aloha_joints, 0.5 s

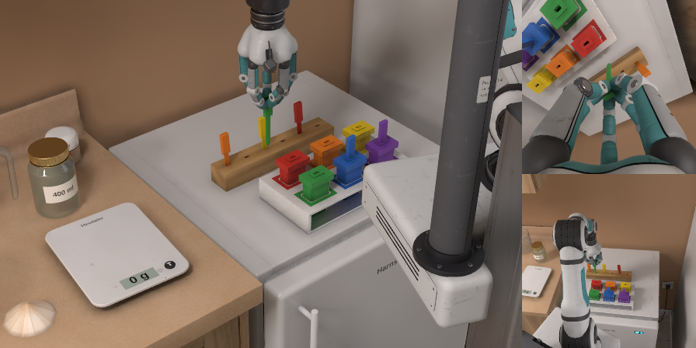R joints -29 26 104 0 49 7, 523 258 199, 1 1 -100, 93 38 1, 5, tips 0 -9 146, 14 -4 147, 6 9 147, -6 9 147, -14 -5 147. Torso joints 769. Base. Camera -811 638 1001, 79 -22 -57, -27 -96 -1
[-0.505, 0.461, 1.817, 0.005, 0.851, 0.115, 0.03, 0.000, -0.009, 0.146, 0.014, -0.004, 0.147, 0.006, 0.009, 0.147, -0.006, 0.009, 0.147, -0.014, -0.005, 0.147, 0.769, 0.000, 0.000, 0.000]

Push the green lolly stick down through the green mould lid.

[-0.514, 0.130, 2.131, 0.004, 0.877, 0.124, 0.02, 0.000, 0.005, 0.137, -0.009, 0.002, 0.133, -0.007, -0.009, 0.133, 0.007, -0.009, 0.132, 0.009, 0.002, 0.132, 0.769, 0.000, 0.000, 0.000]
